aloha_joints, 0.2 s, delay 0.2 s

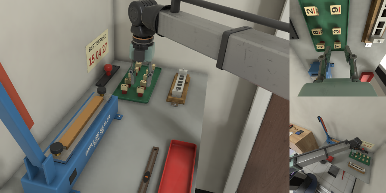R joints -51 89 191 191 0 -89 50, 577 657 916, 0 0 -100, 2 -100 0, 40. Torso joints 662. Base. Camera -166 467 1345, 82 19 -54, 26 -97 4
[-0.896, 1.560, 0.191, 0.191, -0.003, -1.559, 0.872, 0.42, 0.662, 0.000, 0.000, 0.000]

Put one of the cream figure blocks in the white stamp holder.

[-0.896, 1.551, 0.191, 0.191, -0.003, -1.549, 0.872, 0.42, 0.662, 0.000, 0.000, 0.000]
